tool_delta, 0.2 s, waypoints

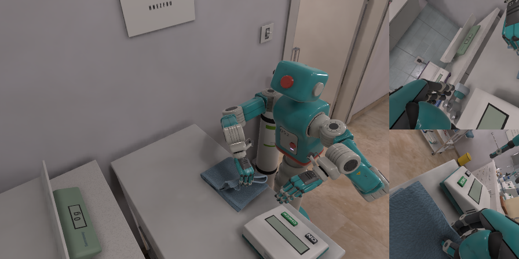R 117 666 557, -10 99 -3, 46 1 -89, 4, tips 10 27 80, 13 41 82, 2 41 82, -9 37 80, -18 37 72. L 211 580 426, -33 94 -10, 90 35 26, 63, tips 10 8 81, 14 -69 82, 3 -70 83, -8 -70 80, -19 -69 68. Camera 1573, -5 62 79, 100 8 0

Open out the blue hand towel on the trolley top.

R499496491500500500496t501512495i500490497m501496498r500499499l501500500 L500500500
